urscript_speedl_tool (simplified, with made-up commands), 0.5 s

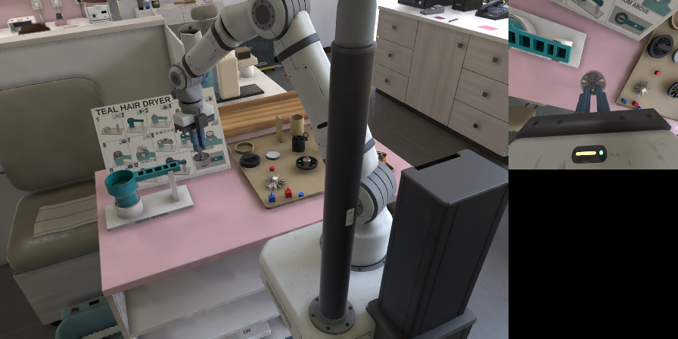R -202 569 983, 2 100 -1, 72 -1 69, 11. Base. Camera 771, -4 56 83, 100 6 0

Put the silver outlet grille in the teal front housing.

speedl(in_tool([0.120, -0.197, -0.053, 0.00, 0.00, 0.00]), a=5)
rq_move(254)
set_base([0.000, 0.000, 0.000])
